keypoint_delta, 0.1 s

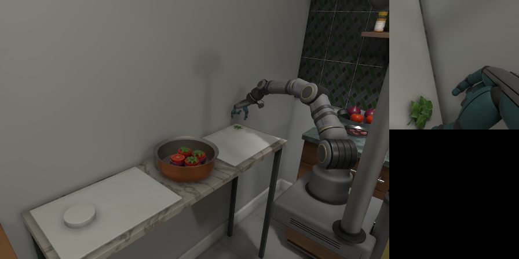R 250 516 1371, -1 98 22, -99 -4 16, 36, tips 12 6 104, 13 72 105, 5 37 62. Base. Camera 586, 1 40 92, 100 -2 0

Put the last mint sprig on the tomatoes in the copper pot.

R502508496492497519499500499t500500500i500500500m500500500 B500500500
